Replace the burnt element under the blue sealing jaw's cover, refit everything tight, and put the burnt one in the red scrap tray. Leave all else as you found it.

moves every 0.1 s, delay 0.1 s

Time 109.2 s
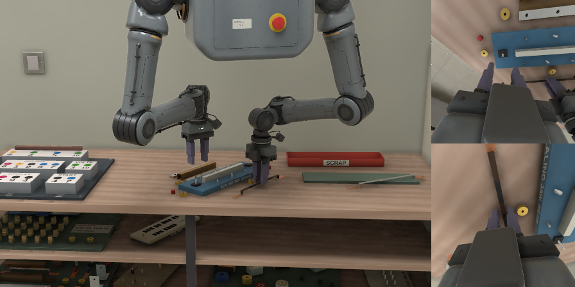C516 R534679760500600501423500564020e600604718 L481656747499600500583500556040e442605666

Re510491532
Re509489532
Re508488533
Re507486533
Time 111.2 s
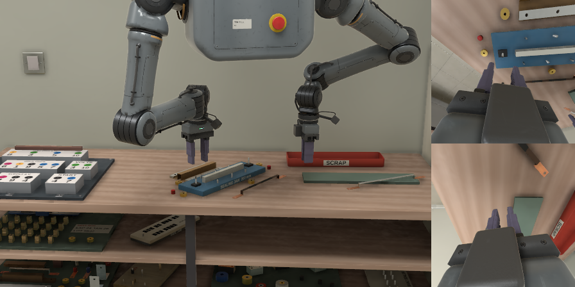C516 R575659758500600500492500600020e641563747 L481656747499600500583500556040e442605666

R549494499500528500500
R550495499500528500500
R550496499500528500500
R550496499500528500500
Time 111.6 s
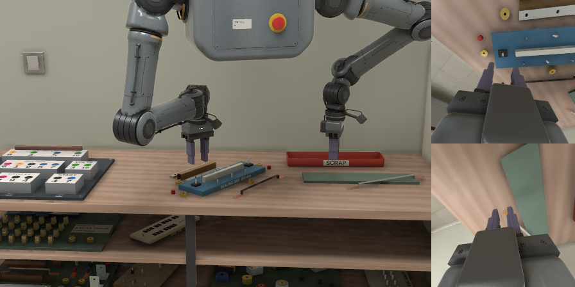C516 R597657758500600500534500594020e653544739 L481656747499600500583500556040e442605666

R550497499500528500500
R550497499500528500500
R550498499500528500500
R550498499500528500500
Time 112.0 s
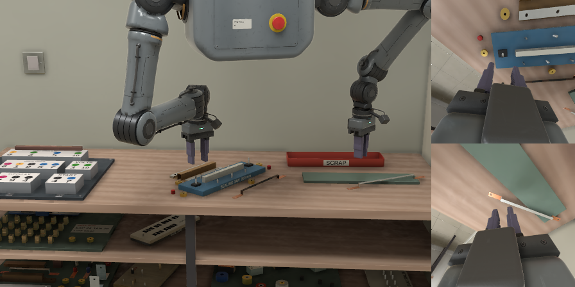C516 R619655757500600500571500571020e657526734 L481656747499600500583500556040e442605666

R548498499500527500500
R545499499500525500500
R536501499500520500500
R521503499500512500500
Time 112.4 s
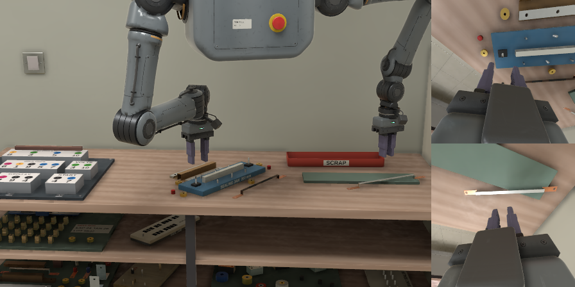C516 R639655757500600500592500538020e657517732 L481656747499600500583500556040e442605666

R508504499500505500500
hold
hold
hold
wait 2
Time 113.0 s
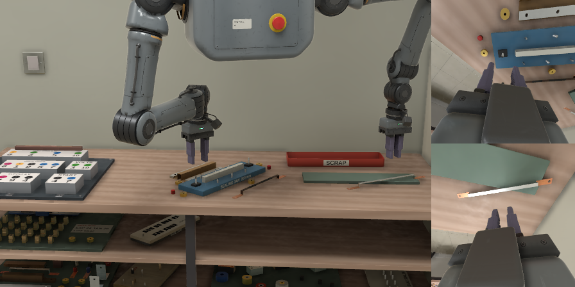C516 R643656757500600500595500531020e657516732 L481656747499600500583500556040e442605666

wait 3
R500501500 L500501500
Re500501500 Le502495500
Re500500501 Le503490500
Re500500502 Le505488499
Re500500502 Le506487498
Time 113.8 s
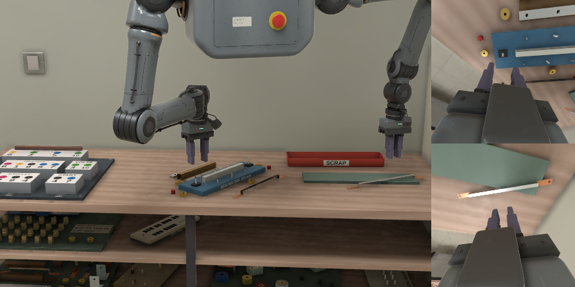C516 R643656757500600500595500531020e657516732 L481656747499600500583500556040e443603666

R500501500e500500501 Le507485497
Re500500501 L500501500e508483497
Re499500502 Le508482498
Re498499502 Le509481498
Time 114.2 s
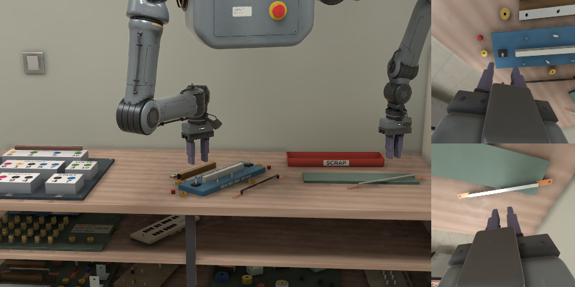C516 R643656757500600500595500531020e657516733 L481656747499600500583500556040e445597665

Re498499501 Le510481499
Re498499501 Le510480499
Re497499501 Le510480498
Re497499501 Le510480499
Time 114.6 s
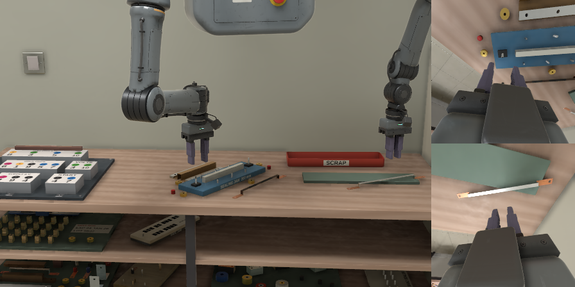C516 R643656756500600500595500531020e656516734 L482656747500600500583500556040e450588665

R500500500e496499501 Le509480500
Re496498501 L500499500e509480501
Re495499500 Le508481501
Re496499500 Le507483501
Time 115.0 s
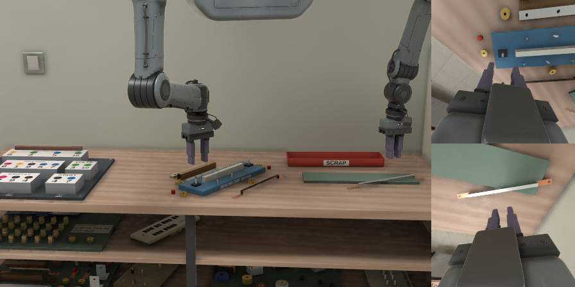C516 R643656757500600500595500531020e655515734 L481656747499600500583501556040e454579665

Re496499500 Le505486502
R500499500e497498500 Le504489502
Re498498500
R500499500
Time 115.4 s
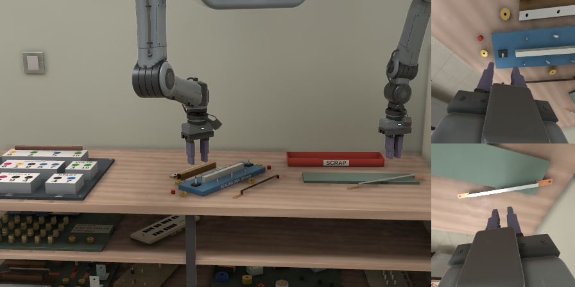C516 R643656757500600500595500531020e653515734 L481656747499600500583500556040e456573666

Re499499500 L500499500e500497500
Le500497500
hold
hold
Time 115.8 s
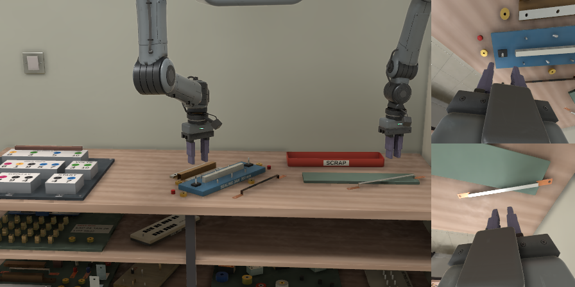C516 R643656757500600500595500531020e652515734 L481656747499600500583500556040e457571666

hold
hold
Re501503494
Re502505488
Re502505486
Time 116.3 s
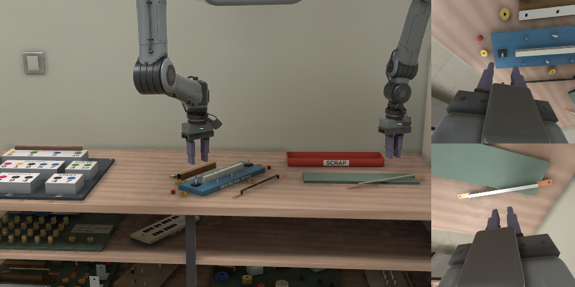C516 R643656757500600500595500531020e653515733 L481656747499600500583500556040e457571666

Re501507488
Re501506486
Re501507485
R500500500e500508483
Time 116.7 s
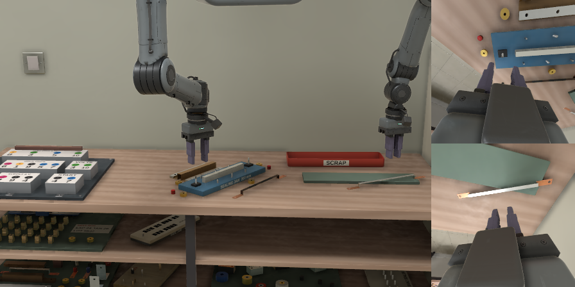C516 R643656757500600500595500531020e653517727 L481656747499600500583500556040e457571666

Re499509482
Re498511480
Re497513478
Re495515477
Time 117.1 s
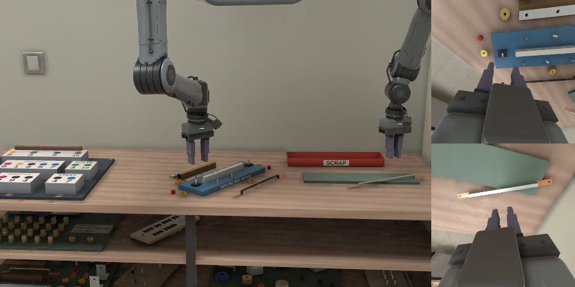C516 R643656757500600500595500531020e653522719 L482656747499600500583500556040e457571666

Re493516476
Re491518475
Re489520475
Re486522476
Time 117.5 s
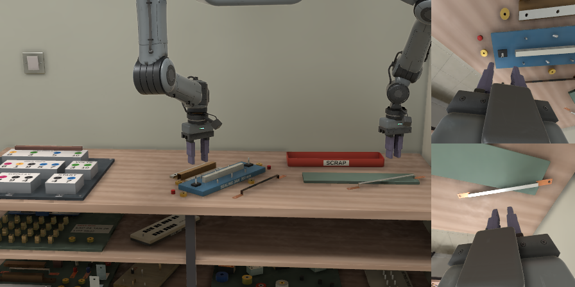C516 R643656757500600500595500531020e650529709 L482656747499600500583500556040e457571666

Re483522477
Re480523478
Re478524480
R500500501e476524482
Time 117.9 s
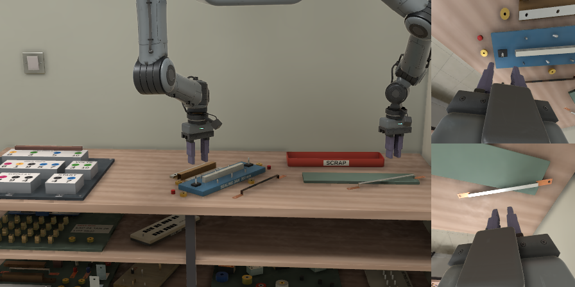C516 R643656757500600500595500531020e643538699 L482656747499600500583500556040e457571666

Re474524485
Re473524487
Re471523490
Re470523492
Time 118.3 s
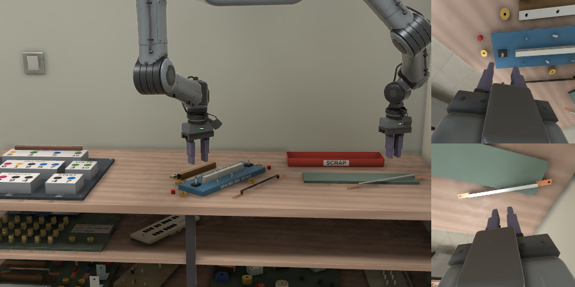C516 R643656757500600500595500531020e632549692 L481656747499600500583500556040e457571666

Re469521495
Re469520497
Re478513499
hold
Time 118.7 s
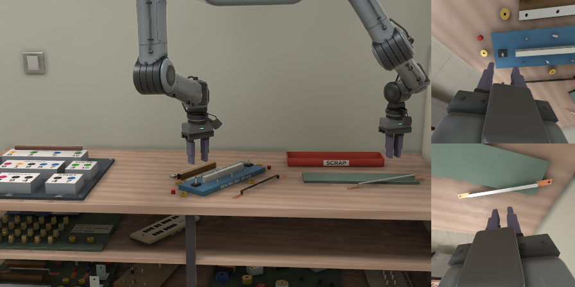C516 R643656757500600500595500531020e618558690 L481656747499600500583500556040e457571666

hold
hold
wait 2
L500499500
Re499504498 Le499504499
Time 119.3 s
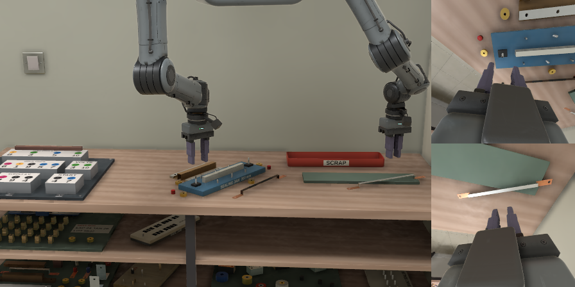C516 R643656757500600500595500531020e616560690 L481656747499600500583500556040e457571666

Re499508497 Le497507498
Re499510497 Le496510498
R500499500e500511497 Le495512498
R500499500e500514497 Le494514498
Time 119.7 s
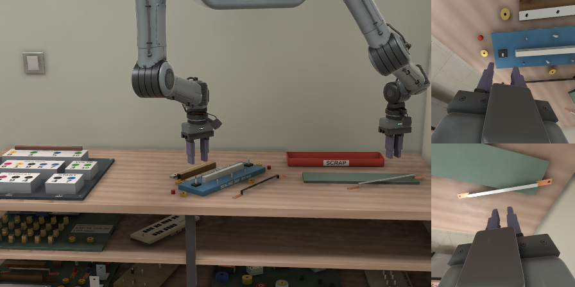C516 R643656757500600500595500531020e616562689 L481656747499600500583500556040e456574665

Re500516498 Le493516498
Re500518499 Le492518498
Re501519500 Le491519499
Re501519500 Le491520500
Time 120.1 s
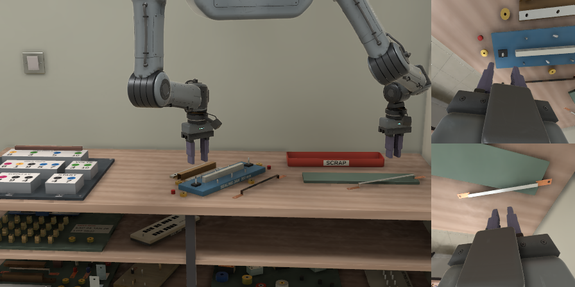C516 R643656757501600500595500531020e616569688 L481656747499600500583500556040e453581664

Re502519501 Le491519500
Re506517501 Le491519501
Re520507497 Le491519501
R501499500e532497494 Le492519501
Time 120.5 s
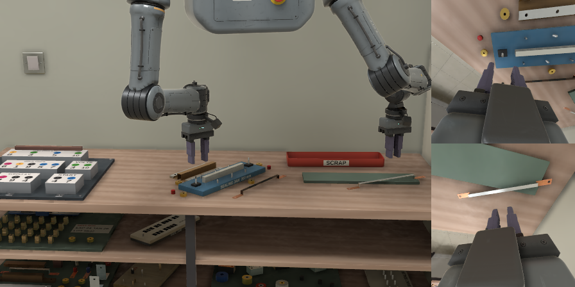C516 R643656757501600500595499531020e617577688 L481656747499600501583500556040e448589665

Re533494494 Le493520502
R500500500e528496496 Le493520503
R499501500e524498498 Le493520504
Re519498499 Le494517504
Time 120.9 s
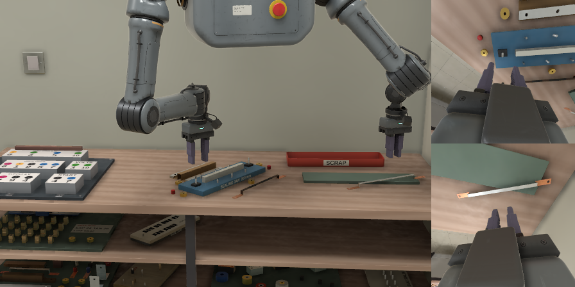C516 R643656757501600500595499531020e630576686 L482656747499600500583500556040e445598665

Re515498499 Le495513504
R500501500e511498499 L500501500e497510503
Re507499500 Le498508502
hold
